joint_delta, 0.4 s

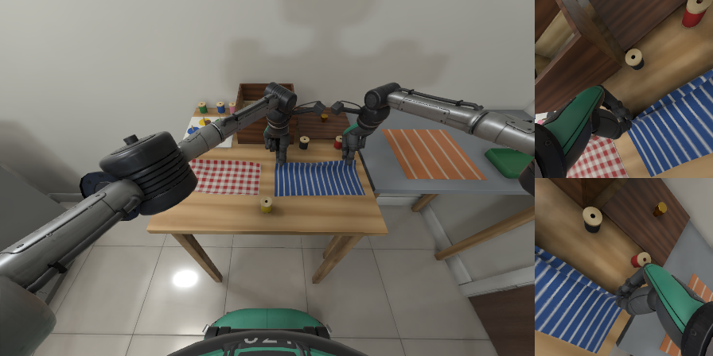R joints 87 39 -96 63 85 -67 25, 583 -265 23, -47 -2 -88, 88 2 -47, 0, tips 15 37 125, 24 49 125, 5 48 125, -11 43 56, -22 42 51. L joints 76 -6 -70 37 54 -79 42, 581 -47 23, -47 -1 -88, -88 -1 47, 0, tips 15 -36 124, 24 -47 125, 5 -48 126, -10 -43 56, -22 -41 51. Torso joints 255. Base. Head 0 45. Camera 129 0 501, 62 0 -78, 0 -100 0

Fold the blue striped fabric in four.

R519512504521502479506550t500475499i501532500m501528500r500499507l501498506 L535526446541565490525550t500524500i501469501m501470500r500502509l500503508 B500500500
